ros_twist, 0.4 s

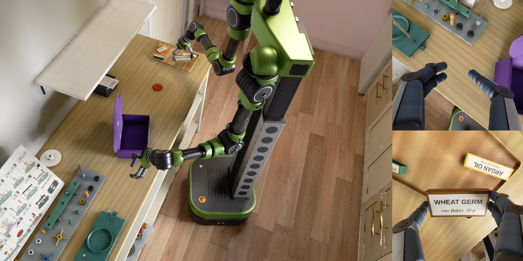R 326 -571 922, 1 0 -100, -97 -25 -1, 107, tips 0 -61 147, 12 63 147, -12 62 148. L 569 328 1003, 58 10 -81, 18 -98 0, 39, tips 0 29 145, 12 -28 146, -12 -28 146. Base. Camera 420 1127 2434, -9 -59 -80, -100 3 9

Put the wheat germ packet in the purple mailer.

right_twist: {linear: {x: 0.108, y: 0.198, z: 0.034}, angular: {x: -0.03, y: -0.19, z: 0.51}}
right_gripper: {position: 0.092}
right_thumb: {thumb_x: 0.000, thumb_y: 0.000, thumb_z: 0.000}
right_index: {index_x: 0.000, index_y: 0.000, index_z: 0.000}
right_middle: {middle_x: 0.000, middle_y: 0.000, middle_z: 0.000}
left_twist: {linear: {x: 0.000, y: 0.000, z: 0.000}, angular: {x: 0.00, y: 0.00, z: 0.00}}
left_gripper: {position: 0.039}
left_thumb: {thumb_x: 0.000, thumb_y: 0.000, thumb_z: 0.000}
left_index: {index_x: 0.000, index_y: 0.000, index_z: 0.000}
left_middle: {middle_x: 0.000, middle_y: 0.000, middle_z: 0.000}
cmd_vel: {linear: {x: 0.000, y: 0.000}, angular: {z: 0.000}}
